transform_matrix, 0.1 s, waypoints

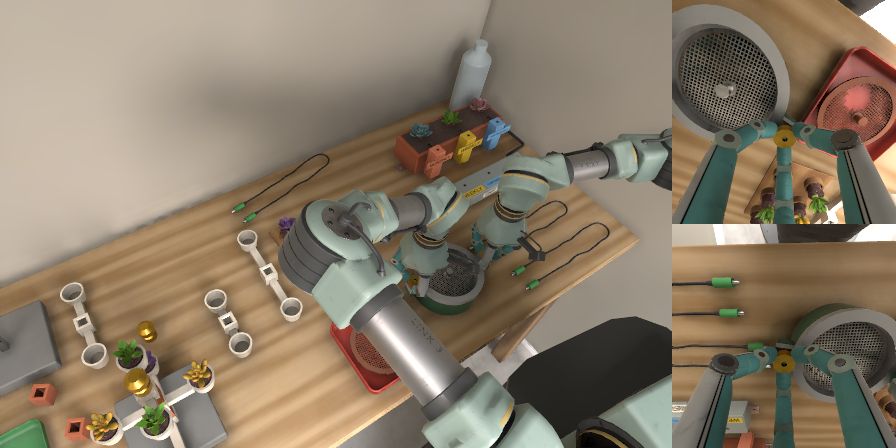R 463 -81 74, 0 0 -100, 38 92 0, 20, tips 0 -17 146, 15 9 146, -16 9 147. L 470 87 74, 0 0 -100, -91 40 0, 19, tips 0 18 146, 16 -8 146, -15 -8 146. Base. Camera 94 461 918, 54 -27 -80, -41 -91 3
right matrix: -0.923 0.385 -0.004 0.463 0.385 0.923 -0.001 -0.081 0.004 -0.003 -1.000 0.074; gripper: 0.020; thumb: 0.000 -0.017 0.146; index: 0.015 0.009 0.146; middle: -0.016 0.009 0.147
left matrix: -0.405 -0.914 -0.002 0.470 -0.914 0.405 -0.003 0.087 0.003 0.001 -1.000 0.074; gripper: 0.019; thumb: 0.000 0.018 0.146; index: 0.016 -0.008 0.146; middle: -0.015 -0.008 0.146
base: 0.000 0.000 0.000

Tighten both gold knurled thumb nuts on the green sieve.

right matrix: -0.933 0.360 -0.005 0.462 0.360 0.933 -0.001 -0.081 0.005 -0.003 -1.000 0.074; gripper: 0.005; thumb: 0.000 -0.012 0.143; index: 0.006 0.007 0.142; middle: -0.006 0.003 0.142
left matrix: -0.373 -0.928 -0.003 0.469 -0.928 0.373 -0.003 0.087 0.004 0.002 -1.000 0.075; gripper: 0.006; thumb: 0.000 0.009 0.142; index: 0.005 0.000 0.140; middle: -0.005 -0.002 0.141
base: 0.000 -0.001 0.001
